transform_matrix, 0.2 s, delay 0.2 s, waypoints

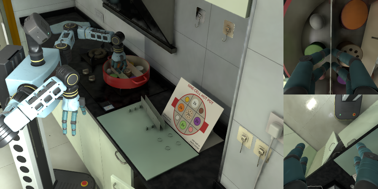R 328 -291 339, 0 0 -100, 0 100 0, 112, tips 19 -66 131, 19 66 131, -19 66 131, -19 -66 131. L 327 474 129, 0 0 -100, 74 67 0, 0, tips 18 8 131, 19 -8 131, -19 -8 131, -19 8 131. Base. Camera 784 -1273 1213, -14 80 -58, 98 18 0
right matrix: -1.000 0.000 0.000 0.328 0.000 1.000 0.002 -0.291 0.000 0.002 -1.000 0.339; gripper: 0.112; thumb: 0.019 -0.066 0.131; index: 0.019 0.066 0.131; middle: -0.019 0.066 0.131; ring: -0.019 -0.066 0.131
left matrix: -0.667 0.745 0.000 0.327 0.745 0.667 0.002 0.474 0.002 0.001 -1.000 0.129; gripper: 0.000; thumb: 0.018 0.008 0.131; index: 0.019 -0.008 0.131; middle: -0.019 -0.008 0.131; ring: -0.019 0.008 0.131
base: 0.000 0.000 0.000

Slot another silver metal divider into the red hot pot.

right matrix: -1.000 0.000 -0.001 0.329 0.000 1.000 -0.002 -0.291 0.001 -0.002 -1.000 0.338
left matrix: -0.663 0.749 0.003 0.327 0.749 0.663 0.003 0.474 0.000 0.004 -1.000 0.128; gripper: 0.011; thumb: 0.018 0.015 0.131; index: 0.019 -0.015 0.131; middle: -0.019 -0.015 0.131; ring: -0.019 0.014 0.131
